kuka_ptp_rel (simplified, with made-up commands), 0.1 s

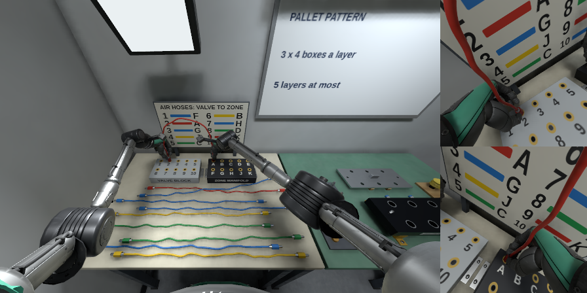R joints 55 0 -55 44 29 -49 40, 638 33 79, -2 19 -98, 100 8 0, 4, tips 15 34 124, 24 53 125, 6 53 125, -10 41 62, -21 40 56. L joints 39 15 -4 58 31 -63 -8, 634 271 88, -4 -19 -98, -100 8 2, 19, tips 15 -30 124, 24 -64 126, 7 -64 125, -10 -40 66, -21 -39 59. Torso joints 399. Base. Head 0 40. Camera 89 0 617, 76 0 -65, 0 -100 0

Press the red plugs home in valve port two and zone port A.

R: PTP_REL {A1 -0.02, A2 -0.32, A3 0.01, A4 -0.81, A5 0.02, A6 0.52, A7 -0.20}
R: GRIP(0.0)
L: PTP_REL {A1 0.22, A2 -0.04, A3 -0.03, A4 -0.42, A5 0.01, A6 0.13, A7 -0.11}
L: GRIP(19.5)
